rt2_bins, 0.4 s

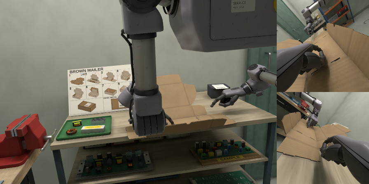R 462 -235 879, 12 36 -92, 30 87 38, 0, tips 32 78 94, 26 110 121, 5 40 64, -11 37 59, -27 36 54. L 396 121 846, 2 -19 -98, -14 97 -19, 0, tips 33 -78 95, 27 -112 120, 5 -40 64, -11 -37 59, -27 -36 54. Base. Camera -490 296 1268, 96 -9 -25, -12 -99 -8

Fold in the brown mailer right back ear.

0 150 158 109 128 128 128 255 128 128 128 128 128 128 128 128 128 128 128 128 128 128 128 128 128 128 128 128 128 255 128 128 128 128 128 128 128 128 128 128 128 128 128 128 128 128 128 128
